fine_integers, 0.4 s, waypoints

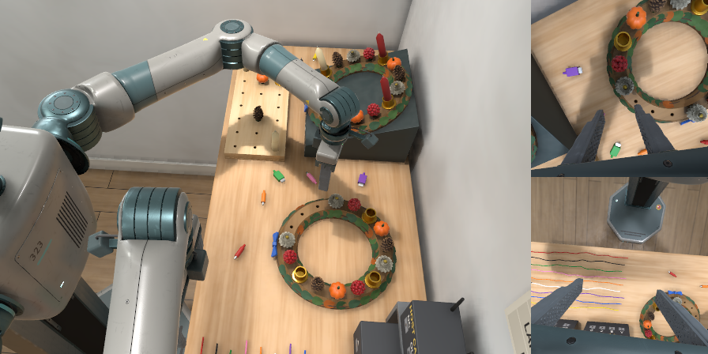R 412 -102 378, 0 0 -100, 0 100 0, 128. L 635 353 119, 1 0 -100, -21 -98 0, 53. Base. Camera 577 -341 1091, -9 57 -82, 99 14 -1
41242,-10184,37754,12,-31386,8,12800,63454,35267,11859,31206,-3364,127,5311,0,0,0

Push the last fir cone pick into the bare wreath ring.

41215,-10102,37775,13,-31388,9,12800,50769,47343,14291,31343,1670,-11,5311,-20,19,1
